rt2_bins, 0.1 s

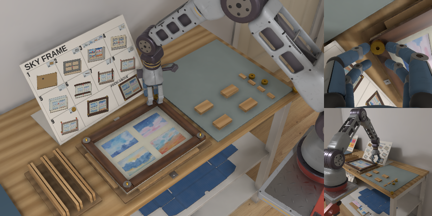R 888 106 859, 0 0 -100, -81 58 0, 27, tips 18 -21 146, 18 22 147, -18 21 147, -18 -21 146. Base. Camera 155 914 1919, 45 -53 -72, -76 -65 0

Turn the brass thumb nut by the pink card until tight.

0 125 129 128 128 128 168 200 128 128 128 128 128 128 128 128 128 128 128 128 128 128 128
